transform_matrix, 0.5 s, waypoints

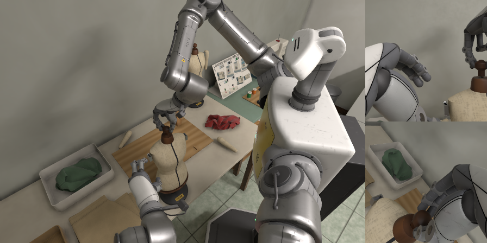R 474 -15 496, 0 1 -100, 98 -20 0, 22, tips 15 31 135, 25 69 136, 7 69 135, -11 44 71. L 477 161 458, 15 -80 -59, -74 30 -60, 61, tips 12 -13 134, 25 -89 135, 7 -89 136, -11 -44 71. Base. Camera 260 516 1063, 19 -70 -69, -97 -24 -3
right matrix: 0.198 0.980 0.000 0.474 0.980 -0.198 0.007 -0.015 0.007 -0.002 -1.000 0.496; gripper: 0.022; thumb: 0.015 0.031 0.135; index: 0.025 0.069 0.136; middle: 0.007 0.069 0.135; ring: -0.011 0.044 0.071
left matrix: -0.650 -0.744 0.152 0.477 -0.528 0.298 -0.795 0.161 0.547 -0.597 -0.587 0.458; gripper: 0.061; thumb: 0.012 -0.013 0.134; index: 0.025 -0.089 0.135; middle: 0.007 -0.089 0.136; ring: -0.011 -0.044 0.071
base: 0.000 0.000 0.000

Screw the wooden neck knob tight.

right matrix: 0.948 0.318 0.004 0.474 0.318 -0.948 -0.001 -0.014 0.003 0.002 -1.000 0.496; gripper: 0.008; thumb: 0.017 0.042 0.133; index: 0.023 0.062 0.134; middle: 0.007 0.062 0.133; ring: -0.011 0.043 0.071
left matrix: -0.650 -0.745 0.152 0.477 -0.527 0.297 -0.796 0.164 0.548 -0.598 -0.585 0.458; thumb: 0.013 -0.012 0.133; middle: 0.006 -0.090 0.135; ring: -0.011 -0.044 0.072
